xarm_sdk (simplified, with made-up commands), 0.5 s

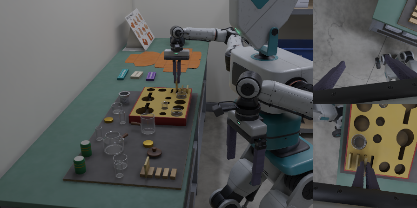R 210 -561 110, 4 8 -100, 88 -47 0, 7. L 366 369 189, 0 0 -100, 0 -100 0, 128. Base. Camera 863 1138 802, -27 -87 -41, -95 31 -3
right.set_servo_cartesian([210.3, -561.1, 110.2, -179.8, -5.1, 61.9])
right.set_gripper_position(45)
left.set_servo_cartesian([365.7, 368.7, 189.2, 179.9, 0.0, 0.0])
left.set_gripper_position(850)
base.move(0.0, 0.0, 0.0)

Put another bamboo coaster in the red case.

right.set_servo_cartesian([210.2, -561.2, 105.9, -179.8, -5.0, 61.8])
right.set_gripper_position(28)
left.set_servo_cartesian([365.6, 368.5, 189.5, 179.9, 0.0, 0.0])
base.move(-0.2, -0.1, 0.0)
